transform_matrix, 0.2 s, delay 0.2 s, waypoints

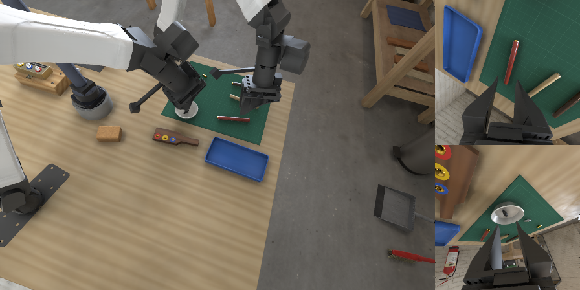R 245 113 49, 21 48 -85, -88 47 4, 34. L 403 191 48, 15 -27 -95, -39 87 -31, 36. Camera 491 -244 585, -15 46 -87, 89 45 8
right matrix: -0.417 -0.884 0.212 0.245 -0.745 0.466 0.477 0.113 -0.521 0.040 -0.853 0.049; gripper: 0.034
left matrix: -0.906 -0.394 0.155 0.403 -0.422 0.867 -0.265 0.191 -0.029 -0.306 -0.952 0.048; gripper: 0.036

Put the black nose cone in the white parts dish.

right matrix: -0.410 -0.884 0.224 0.236 -0.729 0.465 0.502 0.093 -0.548 0.042 -0.835 0.091; gripper: 0.050
left matrix: -0.904 -0.384 0.190 0.380 -0.424 0.866 -0.267 0.200 -0.062 -0.322 -0.945 0.086; gripper: 0.050
